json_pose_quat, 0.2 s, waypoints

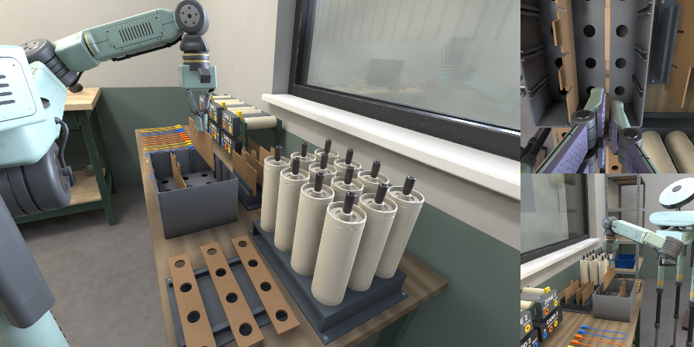R 602 -112 221, -4 -4 -100, 63 -77 0, 2. Base. Camera -2 -407 403, 88 18 -44, 22 -97 5
{"arm": {"position": [0.602, -0.112, 0.221], "rotation": [0.011, 0.941, 0.337, -0.024], "gripper": 0.002}, "base": [0.000, 0.000, 0.000]}

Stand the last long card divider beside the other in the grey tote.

{"arm": {"position": [0.600, -0.111, 0.216], "rotation": [0.009, 0.941, 0.336, -0.027], "gripper": 0.000}}
